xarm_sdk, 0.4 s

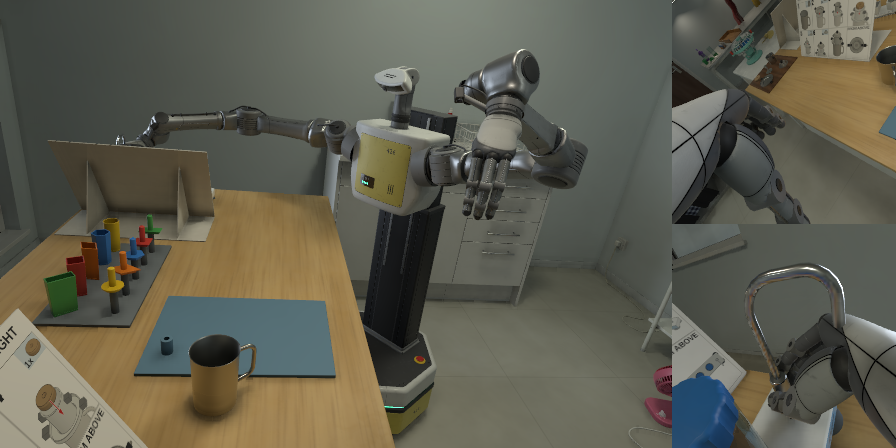R 740 -671 91, 46 62 -64, 83 -55 6, 13, tips 16 35 134, 26 62 135, 7 66 135, -11 47 60. L 609 570 366, 0 0 -100, -91 -42 0, 104, tips 9 10 133, 25 -112 135, 6 -113 135, -11 -113 131. Base. Camera 1329 888 601, -69 -61 -39, -69 72 10
right.set_servo_cartesian([740.0, -671.2, 91.2, 174.8, -50.3, 60.5])
right.set_gripper_position(106)
right.move_thumb(16.0, 34.9, 134.1)
right.move_index(26.4, 62.4, 135.4)
right.move_middle(6.7, 65.5, 135.2)
right.move_ring(-11.5, 46.6, 60.3)
left.set_servo_cartesian([609.2, 569.8, 366.3, 180.0, 0.0, -65.0])
left.set_gripper_position(850)
left.move_thumb(8.8, 10.0, 133.1)
left.move_index(24.9, -112.4, 134.8)
left.move_middle(6.5, -112.6, 135.3)
left.move_ring(-11.3, -113.1, 131.3)
base.move(0.0, 0.0, 0.0)

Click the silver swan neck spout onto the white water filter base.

right.set_servo_cartesian([740.4, -670.9, 80.3, 174.8, -50.3, 60.5])
right.set_gripper_position(0)
right.move_thumb(12.5, 54.0, 128.0)
right.move_index(24.4, 55.9, 132.9)
right.move_middle(5.9, 54.5, 130.2)
right.move_ring(-11.0, 46.0, 60.4)
left.set_servo_cartesian([609.0, 570.2, 366.2, 180.0, -0.1, -65.0])
